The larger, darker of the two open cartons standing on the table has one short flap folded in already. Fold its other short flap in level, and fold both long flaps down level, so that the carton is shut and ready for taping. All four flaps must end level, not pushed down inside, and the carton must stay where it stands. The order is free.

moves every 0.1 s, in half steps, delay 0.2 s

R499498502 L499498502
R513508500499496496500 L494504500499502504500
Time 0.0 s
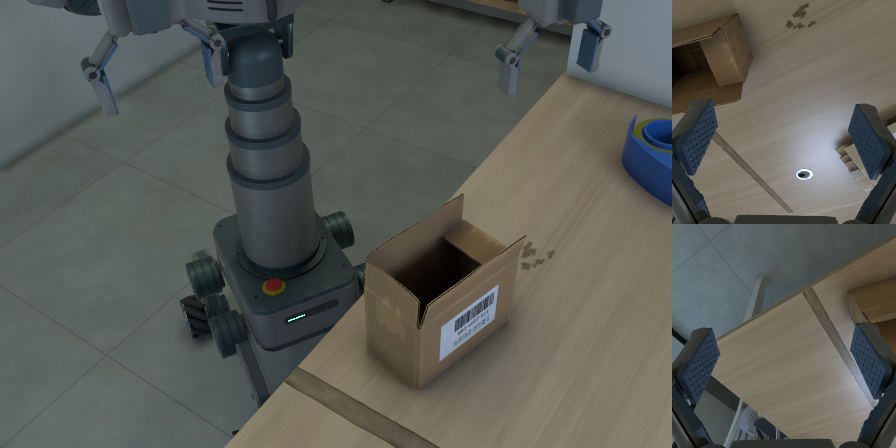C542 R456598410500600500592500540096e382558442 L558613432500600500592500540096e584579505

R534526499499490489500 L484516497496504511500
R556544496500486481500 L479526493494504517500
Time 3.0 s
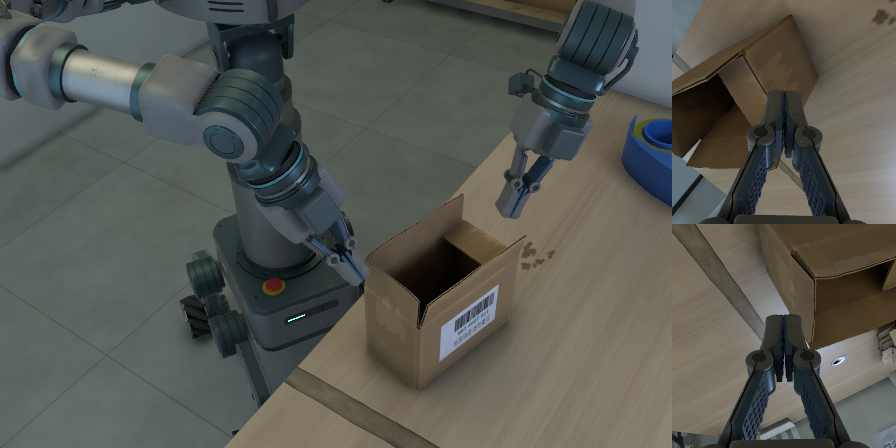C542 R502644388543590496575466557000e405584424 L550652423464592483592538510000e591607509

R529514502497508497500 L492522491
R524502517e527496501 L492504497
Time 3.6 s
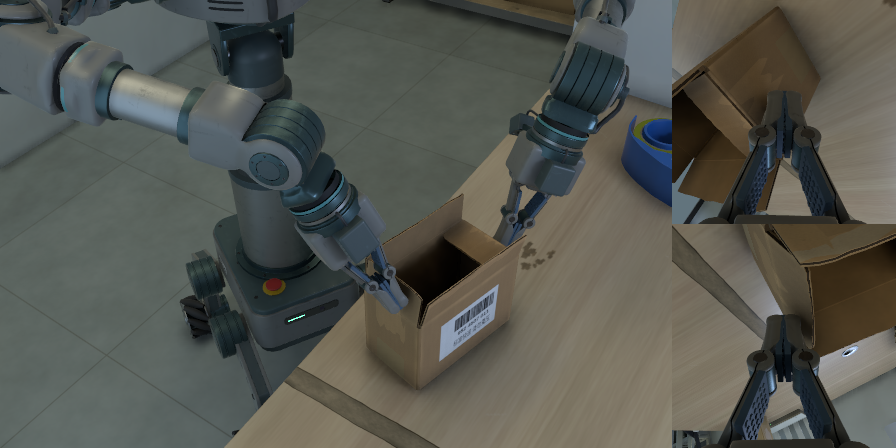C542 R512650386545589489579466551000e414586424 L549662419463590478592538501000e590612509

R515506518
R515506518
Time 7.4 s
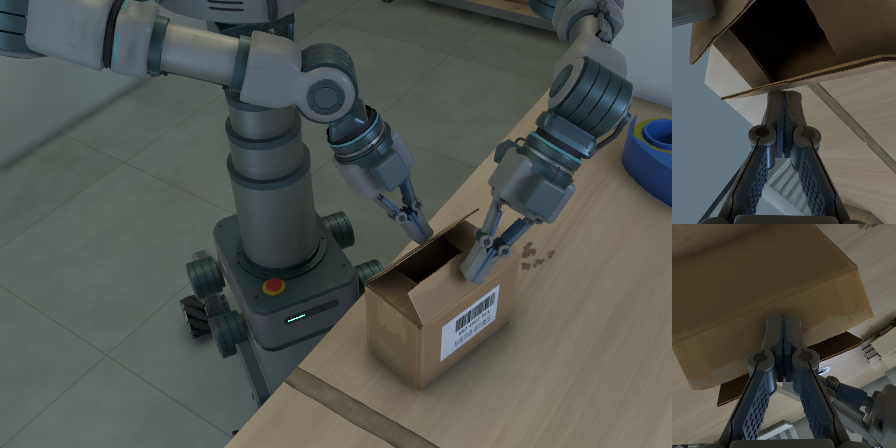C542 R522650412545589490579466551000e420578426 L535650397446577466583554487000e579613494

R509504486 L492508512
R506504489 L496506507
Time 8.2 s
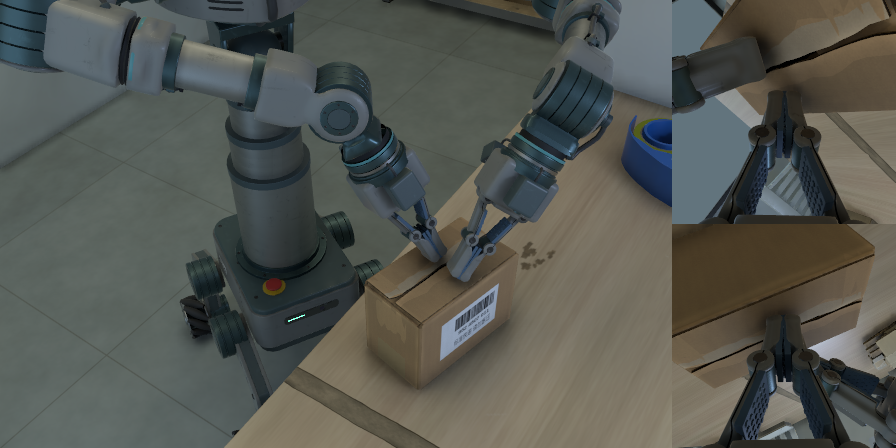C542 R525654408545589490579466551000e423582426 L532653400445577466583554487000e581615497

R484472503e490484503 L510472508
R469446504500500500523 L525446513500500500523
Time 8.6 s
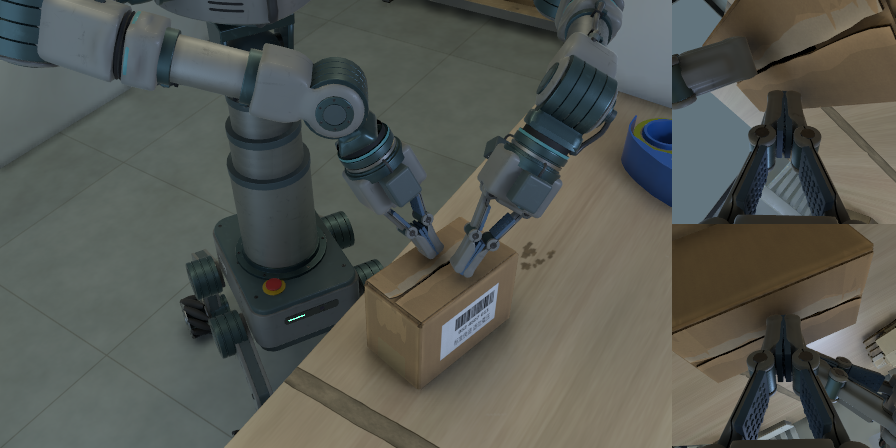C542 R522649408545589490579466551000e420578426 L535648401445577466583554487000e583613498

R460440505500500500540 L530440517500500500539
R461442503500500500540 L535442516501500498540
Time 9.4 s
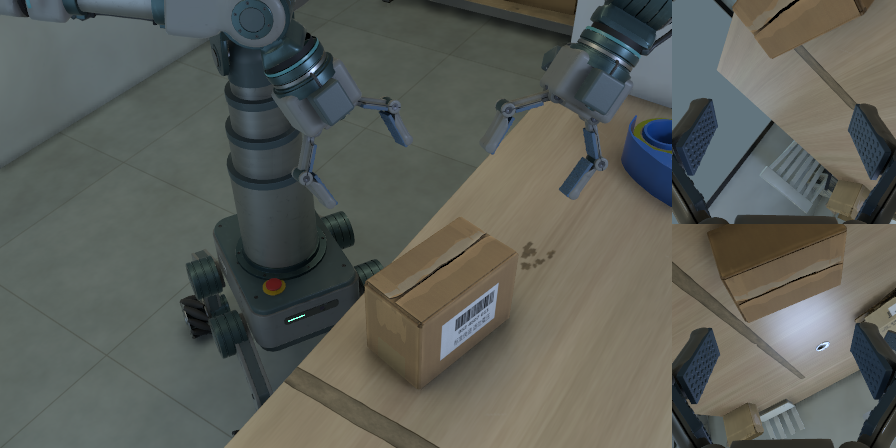C542 R506625410546588489579466551096e403569430 L550625408446577466583554488096e587603504

hold
hold
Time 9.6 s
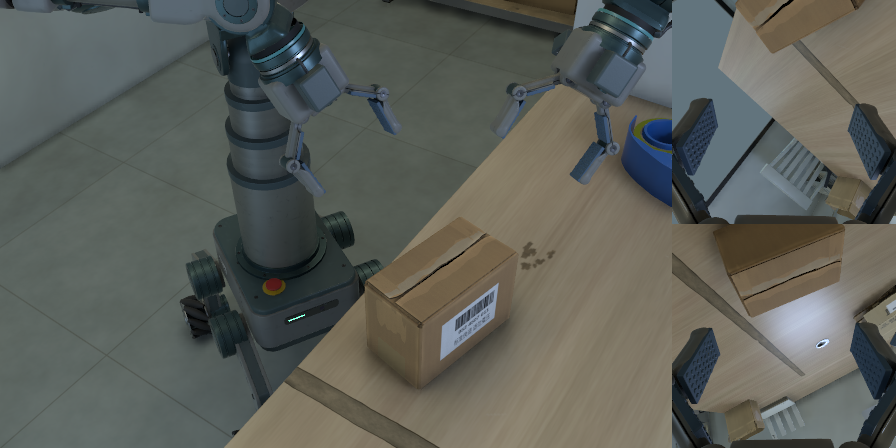C542 R504623410545588489579466551096e400568431 L551622408446577466583554488096e588601504

hold
hold
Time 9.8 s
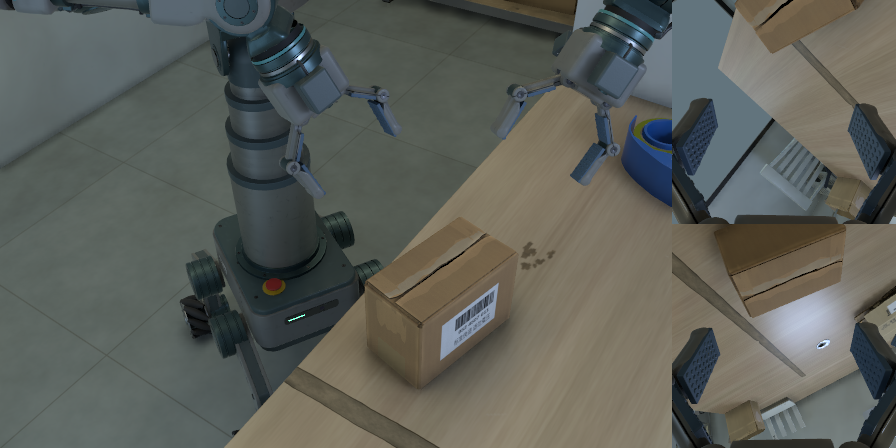C542 R504623410545589489579466551096e400568431 L552623408446577466583554488096e588601504

hold
hold
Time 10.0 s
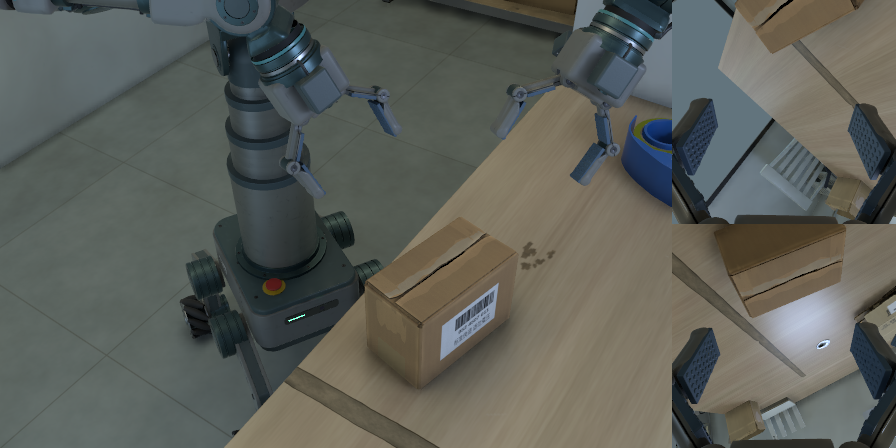C542 R504623410545589489579466551096e400568431 L551622408446577466583554488096e588601504

hold
hold
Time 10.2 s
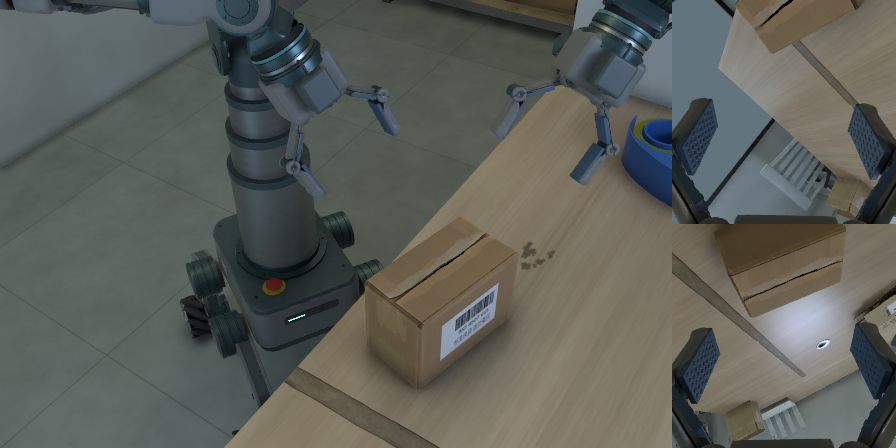C542 R504623410545589489579466551096e400568431 L551622408446577466583554488096e588601504

hold
hold
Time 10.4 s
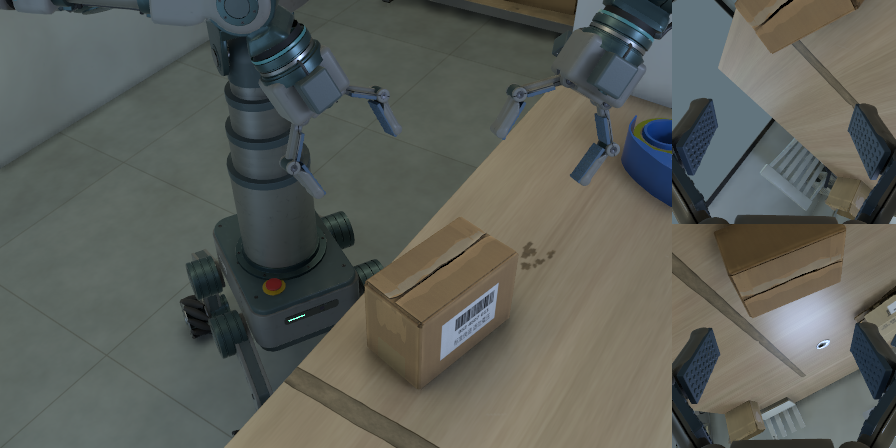C542 R504623410545589489579466551096e400568431 L551622408446577466583554488096e588601504

hold
hold
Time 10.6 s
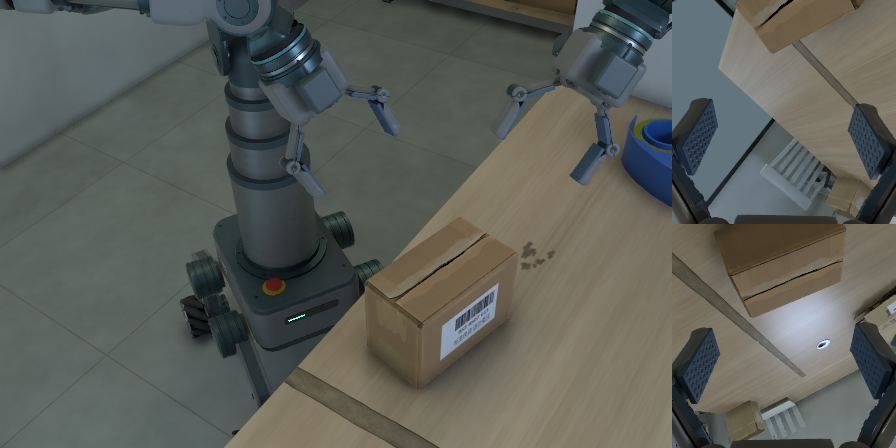C542 R504623410545589489579466551096e400568431 L551622408446577466583554488096e588601504

hold
hold
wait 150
done
